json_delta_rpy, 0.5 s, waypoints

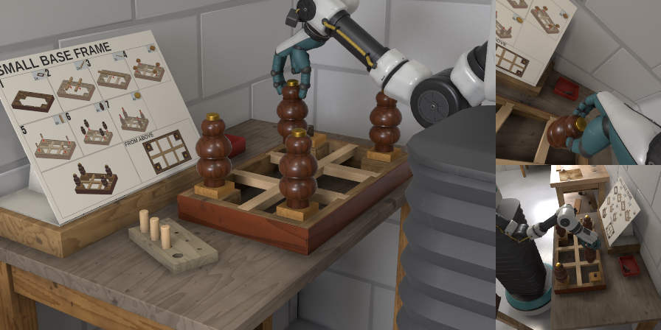R 609 -286 197, 0 -1 -100, 99 -17 0, 40, tips 15 16 124, 24 71 126, 6 71 125, -10 42 56, -22 41 51. Base. Camera -251 940 566, 59 -73 -34, -78 -62 -1

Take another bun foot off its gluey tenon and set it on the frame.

{"arm": {"position": {"x": -15.5, "y": 78.3, "z": -57.2}, "rotation": {"roll": 0.1, "pitch": 0.1, "yaw": 0.1}, "grip": 0.26, "thumb": {"thumb_x": 1.1, "thumb_y": 14.4, "thumb_z": -2.7}, "index": {"index_x": -1.0, "index_y": -8.1, "index_z": -1.5}, "middle": {"middle_x": -0.1, "middle_y": -7.1, "middle_z": -2.1}, "ring": {"ring_x": -0.5, "ring_y": -0.5, "ring_z": 0.6}, "little": {"little_x": 0.7, "little_y": -0.8, "little_z": 0.6}}}
